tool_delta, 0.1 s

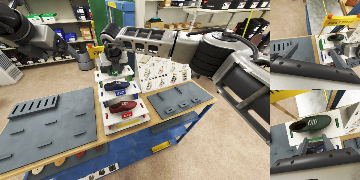R -105 283 429, -14 91 40, 94 0 34, 49. L -277 157 345, 0 79 62, 100 0 -1, 110. Base. Camera 1336, 0 69 72, 100 0 0

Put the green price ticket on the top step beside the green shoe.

R500500500500500500511 L500500500500500500500 B500500500
